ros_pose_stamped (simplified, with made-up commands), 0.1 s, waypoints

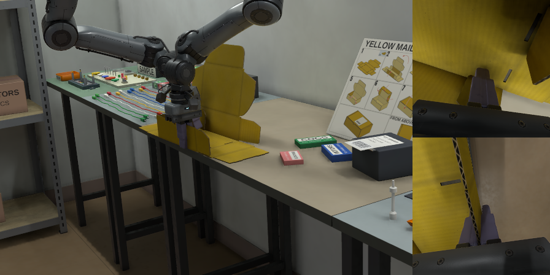R 213 103 836, 1 0 -100, -97 23 -1, 7. L 355 196 843, 19 -25 -95, 22 95 -20, 0. Base. Camera -969 -1135 1327, 69 67 -27, 68 -73 -7
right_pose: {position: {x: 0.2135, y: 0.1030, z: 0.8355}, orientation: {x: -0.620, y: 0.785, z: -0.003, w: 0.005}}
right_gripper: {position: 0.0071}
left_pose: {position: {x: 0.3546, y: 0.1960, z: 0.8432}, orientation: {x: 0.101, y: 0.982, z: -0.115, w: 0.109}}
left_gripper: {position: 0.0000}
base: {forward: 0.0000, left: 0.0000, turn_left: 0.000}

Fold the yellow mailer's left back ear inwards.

right_pose: {position: {x: 0.2140, y: 0.1029, z: 0.8337}, orientation: {x: -0.622, y: 0.783, z: 0.000, w: 0.000}}
right_gripper: {position: 0.0047}
left_pose: {position: {x: 0.3566, y: 0.1938, z: 0.8429}, orientation: {x: 0.101, y: 0.982, z: -0.116, w: 0.109}}
left_gripper: {position: 0.0001}
base: {forward: 0.0000, left: -0.0003, turn_left: 0.000}
